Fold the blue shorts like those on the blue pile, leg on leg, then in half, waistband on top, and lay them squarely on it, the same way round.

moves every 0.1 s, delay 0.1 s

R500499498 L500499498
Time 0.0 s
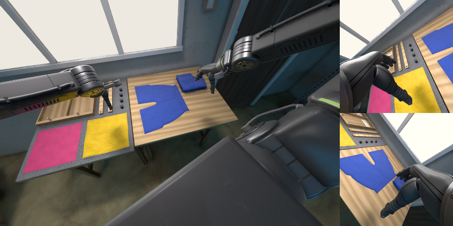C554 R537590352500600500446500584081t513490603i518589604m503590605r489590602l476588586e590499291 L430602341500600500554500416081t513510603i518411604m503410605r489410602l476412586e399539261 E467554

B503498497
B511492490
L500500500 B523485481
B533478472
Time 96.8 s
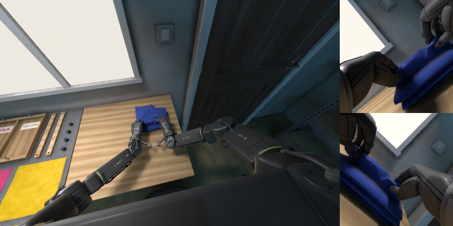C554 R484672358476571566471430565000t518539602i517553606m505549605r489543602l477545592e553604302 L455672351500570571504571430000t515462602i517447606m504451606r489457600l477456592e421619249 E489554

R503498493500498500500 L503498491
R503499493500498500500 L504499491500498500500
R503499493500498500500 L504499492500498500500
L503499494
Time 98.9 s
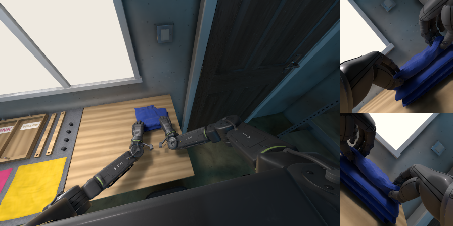C554 R485670355474571565469430564015t512525605i517552605m503553605r489552602l477554592e557602304 L456670348497570571506571430014t513474604i518448605m503448605r490447602l477448592e420620246 E489554

R500495500t501496500i500506500m500505500r500506500l500506500 L500496499t500504500i499494500m500495500r500494500l500493500
R501495500t501499500i500503500m500503500l500503500 L500496499r500497500
R501496499t501497500i500505500m500505500r500505500l500505500 L500495499t501504500i500495500m500495500r500495500l500494500
R501496499t500499500i500502500m500502500r500502500l500502500 L500495499t500502500i500498500m500498500r500498500l500498500
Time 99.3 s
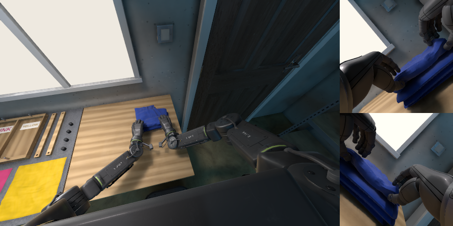C554 R485669355474571565469430564024t512521605i518557605m503558605r489558602l477560592e557601304 L456669348497570571506571430024t512479604i517443605m503442605r490442602l477440592e420620245 E489554

R500496499t500496500i500505500m500504500r500504500l500505500 L500496499t500504500i500496500m500496500r500496500l500496500
R500496499t500498500i500502500m500502500r500502500l500502500 L500496499t500502500l500498500
R500496499t500495500i500505500m500505500r500505500l500505500 L500496499t500505500i500495500m500495500r500495500l500495500
R501496499 L501496498
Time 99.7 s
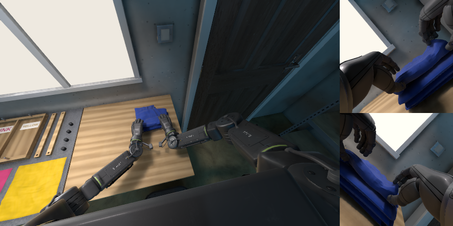C554 R485668355474571565469430564031t512518605i518561605m503561605r489562602l477564592e558601304 L456668348497570571506571430032t513483604i517439605m503439605r490438602l477437592e419620245 E489554

R501497497 L501497496
R502498493 L502498493t500501500
R502498490 L502499490
R503499487 L503499488
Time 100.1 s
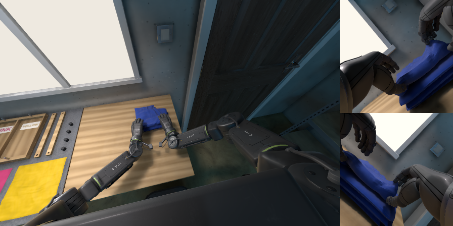C554 R486667355474571565469430564038t512514605i518565605m503565605r489565602l477567592e559600304 L456667347497570571506571430038t512486604i518435605m503435605r490435602l477433592e419620244 E489554

R504499485 L504498486
R504499484 L504498484
R504498482e512506491 L504497482
R504497481e515509488 L504497481
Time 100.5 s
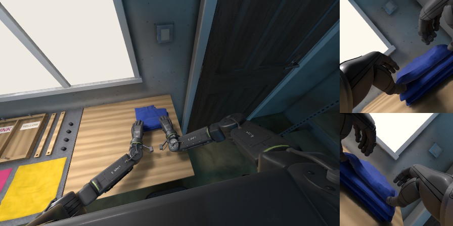C554 R487667350474571565469430564038t512514605i518565605m503565605r489565602l477567592e562601303 L457667343497570571506571430039t512486604i518435605m503435605r490435602l477433592e418621240 E489554

R505495479e518510485 L505495479
R506493478e519510485 L505494478
R506490477e520509484 L506491477
R506489478e520509484 L506490477
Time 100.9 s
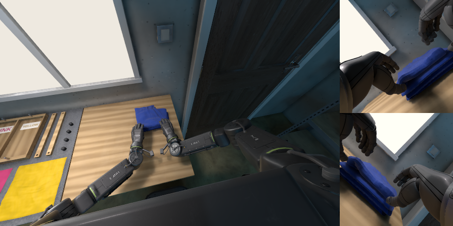C554 R488666343474571565469430564038t512514605i518565605m503565605r489565602l477567592e568605298 L458665336497570571506571430039t512486604i518435605m503435605r490435602l477433592e416621235 E489554

R504491484e514506488 L504492483
R502495491
L501498496
hold
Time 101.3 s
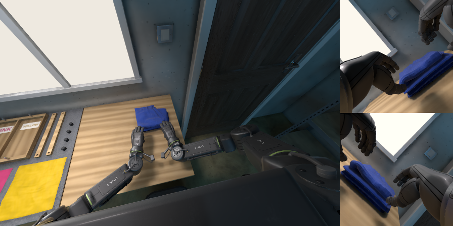C554 R489663339474571565469430564038t512514605i518565605m503565605r489565602l477567592e571606296 L460663331497570571506571430039t512486604i518435605m503435605r490435602l477433592e415621233 E489554

hold
hold
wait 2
R500500499
hold
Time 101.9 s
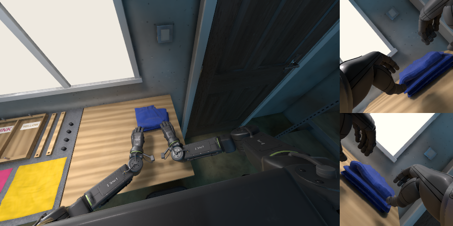C554 R489663338474571565469430564038t512514605i518565605m503565605r489565602l477567592e571606295 L460663331497570571506571430039t512486604i518435605m503435605r490435602l477433592e415621232 E489554

hold
R502498497499500500500t500498500i500501500m500501500r500502500l500502500 L500497497499500500500t500501500i500498500m500498500r500498500l500499500
R503496495497500499500t500497500i500502500m500502500 L500495495497500500500t500503500i500497500m500497500r500497500l500497500
R505494493496500498500t500496500i500503500m500503500r500503500l500503500 L499493492495500500500i500497500m500497500r500497500l500497500
R506492492495500498500t500498500 L498492491494501500500
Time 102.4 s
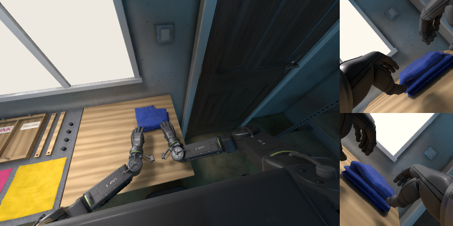C554 R490662337474573563468432566042t512512605i518567605m503567605r489567602l476569592e573606295 L460662330497572569506569428043t512488604i518433605m503433605r490432602l476431592e414620231 E489554

R507490492494500498500t500496500i500504500m500504500r500504500l500504500 L497491490494501500500t500504500i500496500m500496500r500496500l500496500
R508489492493499498500t500498500i500502500m501502500r500502500l500502500 L497489490493501500500t500503500i500498500m500498500r500498500l500498500
R509487493493499497500t501494500i500506500m501506500r500506500l501503500 L496487489493501500500t500506500i500494500m500495500r500495500l501497500
R510485493493499497500t501498500i500502500m500502500r500502500 L495485489492501500500t500502500i500498500m500498500r500498500
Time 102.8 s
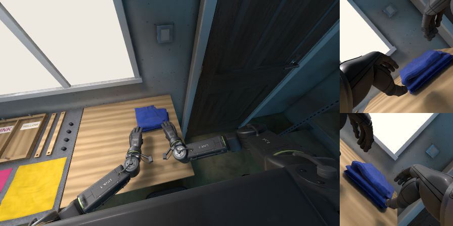C554 R492660335476577558467437570048t512509605i518570605m503570605r489570602l476572592e576604296 L459660327498577564505564424049t512491604i518430605m503430605r490430602l476428592e411619229 E489554

R512484493493500497500t500493500i500507500m500507500r500507500l500506499 L494484489492501500500t500506500i500494500m500493500r500493500l500494498
R513483493492500497500t500497500i500502500m500502500r500502500l500502499 L493483489491501500500t500502500i500498500m500498500r500498500l500498499
R513482493492500497500t500493500i500507500m500507500r500507500l500506498 L493482489491501500500t500507500i500493500m500493500r500493500l500494498
R514481494492500497500t500497500i500502500m500502500r500502500l500503499e518481505 L492481490491501500500t500502500i500498500m500498500r500498500l500498499
